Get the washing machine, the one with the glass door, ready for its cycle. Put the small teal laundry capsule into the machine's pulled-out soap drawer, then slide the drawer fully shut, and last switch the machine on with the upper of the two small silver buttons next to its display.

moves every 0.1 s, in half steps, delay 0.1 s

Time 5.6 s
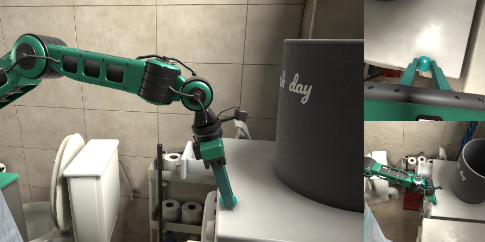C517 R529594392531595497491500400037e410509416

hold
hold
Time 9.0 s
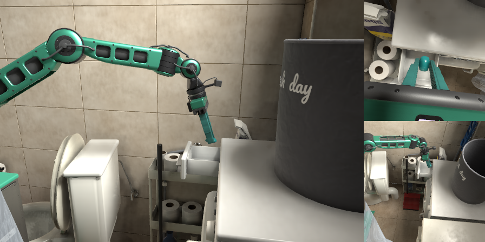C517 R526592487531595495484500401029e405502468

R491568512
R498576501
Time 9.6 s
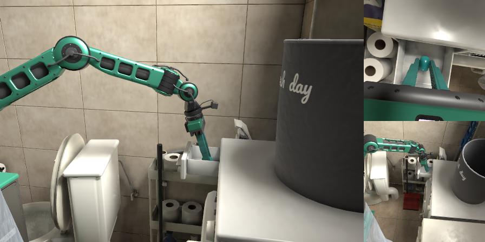C517 R525613489531595495485500401029e409509470

R502530499
R501512497
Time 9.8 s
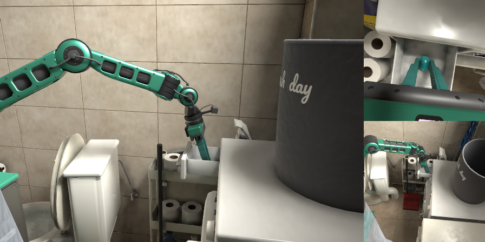C517 R526617489531595495485500401029e410511470

hold
R499498498
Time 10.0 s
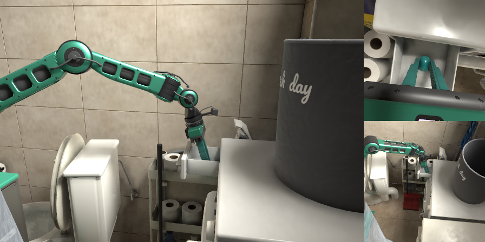C517 R526617489531595495485500401029e410511470

hold
hold
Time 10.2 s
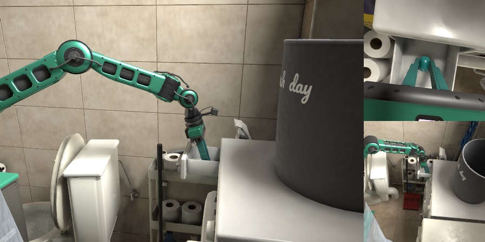C517 R526617489531595495485500401029e410511470

hold
R499498498500500500524
hold
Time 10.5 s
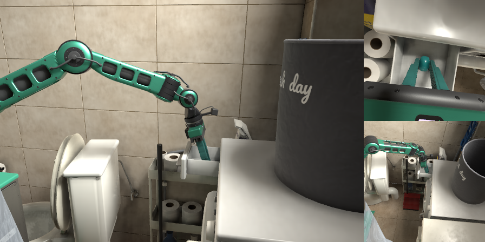C517 R526617489531595495485500401029e410511470

hold
hold
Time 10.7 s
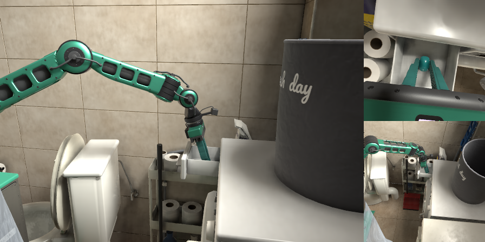C517 R526617489531595495485500401054e410511470

hold
hold
R496488498
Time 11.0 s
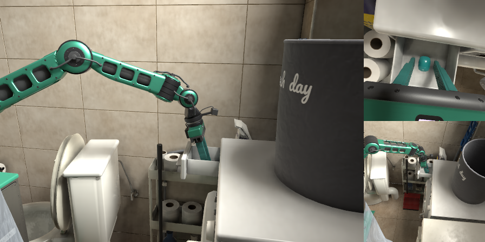C517 R526617489531595495485500401053e410511470

R494466497501500497500
R490440499499500494500
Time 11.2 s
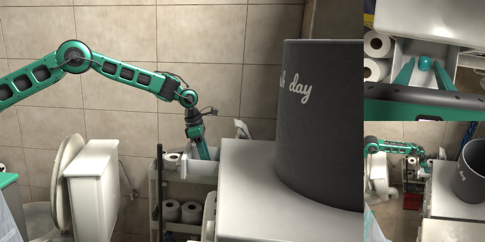C517 R525616489531595495485500401053e409509470

R484418500499500494500
R474416504498500492500
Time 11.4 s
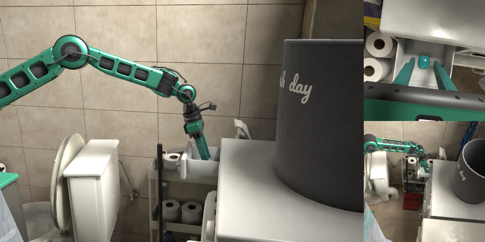C517 R524608489533594495485500401053e405502470

R464428502498500489500
R449450509498500485500
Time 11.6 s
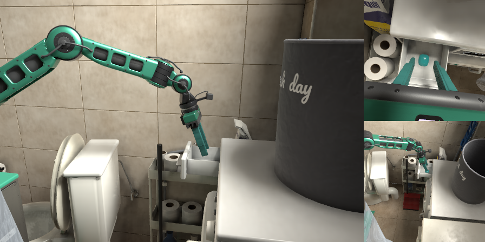C517 R521599490537593494485500401053e399495471

R431468508496502477500
R417488512494500471500
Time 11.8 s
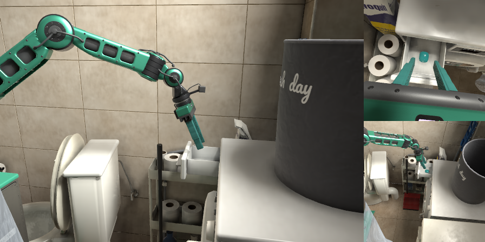C517 R515595491543590494485500401053e390486472

R409494512493500469500
R421504512494500474500
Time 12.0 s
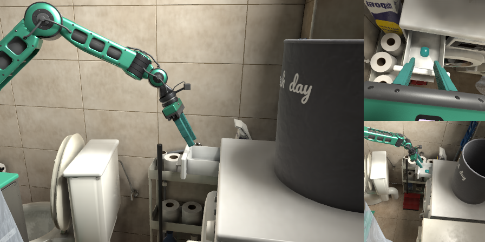C517 R505594492554584492485500401053e380478474

R447516508494500478500
R469532502496502481500
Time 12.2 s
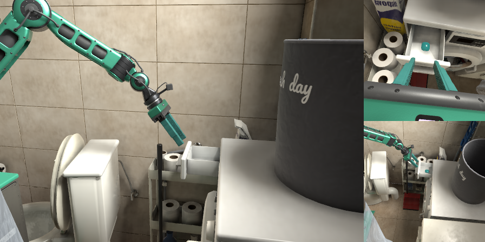C517 R497595494562578491485500401053e375475477

R488550500497502488500
R502556496498500492500
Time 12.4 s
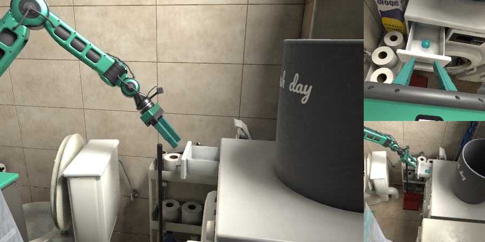C517 R494599494567574489484500401053e376477480

R509546495499500494500
R509530495500500496500
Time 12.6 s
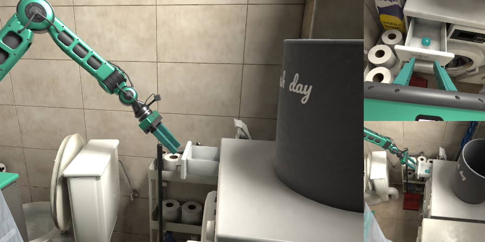C517 R495605494569572489484500401053e379480482

hold
hold
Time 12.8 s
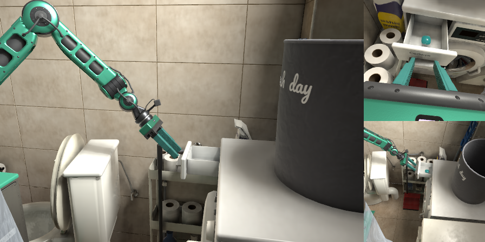C517 R496608493570571489484500401053e380481483

hold
hold
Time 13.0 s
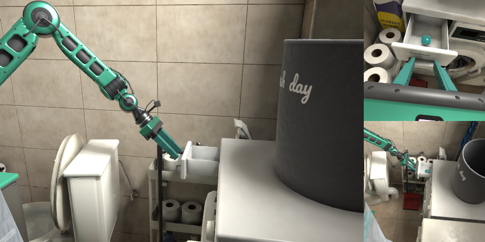C517 R496608493570571489484500401053e380481482

R517500497
R534500494
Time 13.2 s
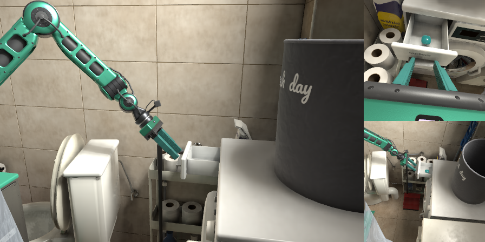C517 R496608494570571489484500401053e380482483

R542500489
R547496489
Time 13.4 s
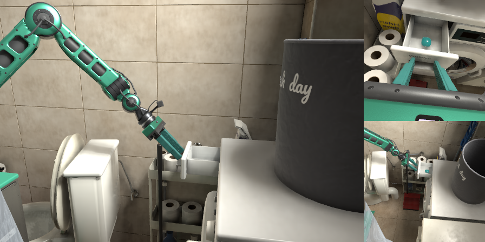C517 R501608493569571489484500401053e383484482

R557498487
R566498487
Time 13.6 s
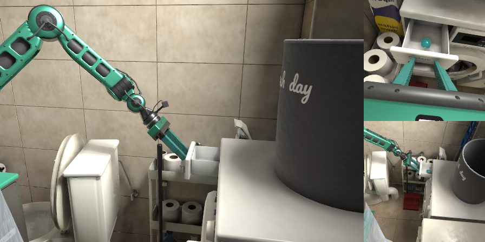C517 R506608492569571489484500401053e386486482

R571498486
R569498487
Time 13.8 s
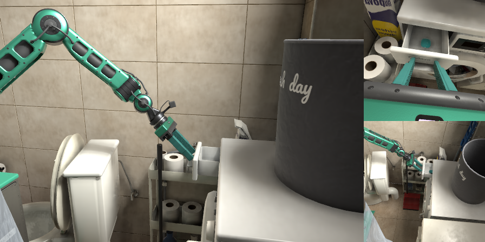C517 R514608491569571489484500401053e390490481

R568498486
R562498487
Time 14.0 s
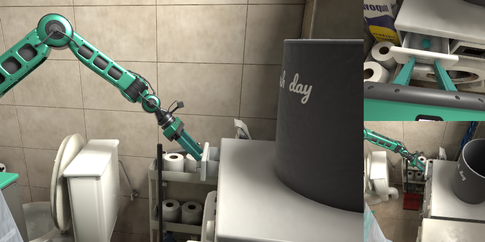C517 R522608490569571489484500401053e394494481

R553498487
R541498490
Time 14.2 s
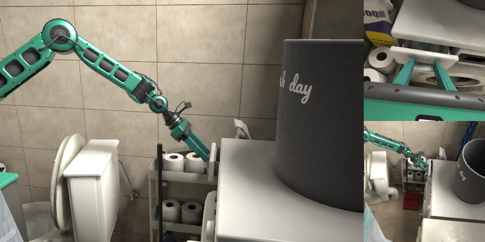C517 R529608489569571489484500401053e398498480

R531498493
R525498495
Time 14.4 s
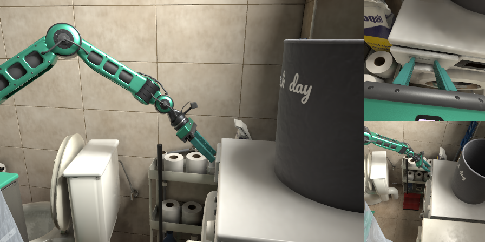C517 R532608488569571489484500401053e400500480

R514498496
hold
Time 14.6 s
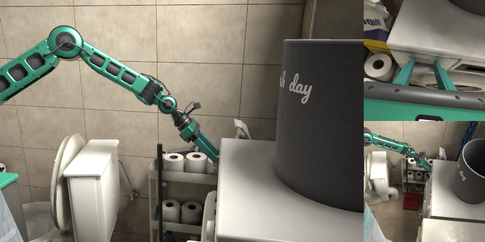C517 R534608488569571489484500401053e400501480

hold
R486498492501500497460
